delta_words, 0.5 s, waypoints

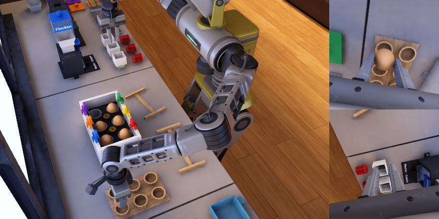R -228 850 1280, 0 100 0, -91 0 -41, 22. L -146 977 559, -1 100 0, -41 0 91, 41. Base. Camera 1070, 0 71 70, 100 0 0

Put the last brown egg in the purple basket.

R right 0 L left 11 up 107 away 30 tipaway 0 close 2 B500500500
